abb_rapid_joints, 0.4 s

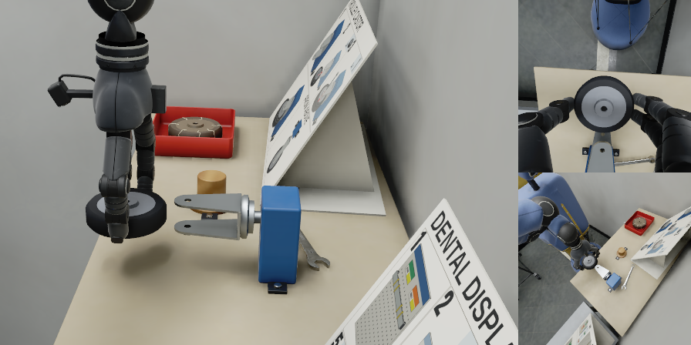R joints 140 35 -115 133 -66 33 98, 525 -123 90, 0 0 -100, 2 100 0, 93, tips 0 -60 176, 15 55 178, -15 55 178. Torso joints 442. Base. Camera 655 -967 494, 4 92 -39, 100 -2 4
MoveAbsJ [140.4,34.7,-114.9,133.2,-66.1,33.3,97.6], vmax, fine, tool0;
g_MoveTo 92.8;
Set_thumb [0.0,-60.4,176.2];
Set_index [15.2,54.9,177.9];
Set_middle [-15.2,55.0,178.0];
Set_torso [442.1];
Set_base [0.0,0.0,0.0];

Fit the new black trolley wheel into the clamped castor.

MoveAbsJ [139.3,33.5,-116.5,128.9,-66.9,32.9,93.7], vmax, fine, tool0;
g_MoveTo 77.8;
Set_thumb [0.0,-43.7,175.3];
Set_index [15.2,41.3,176.9];
Set_middle [-15.2,41.3,177.1];
